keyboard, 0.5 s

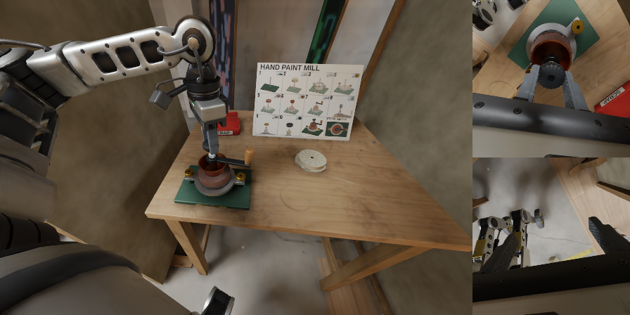R 441 258 -36, 0 100 0, 91 0 -42, 110. L -64 239 315, 0 100 0, -44 0 90, 36. Base. Head 25 42. Camera 413, 0 67 74, 100 0 0

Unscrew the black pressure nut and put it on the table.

L> q51 x12
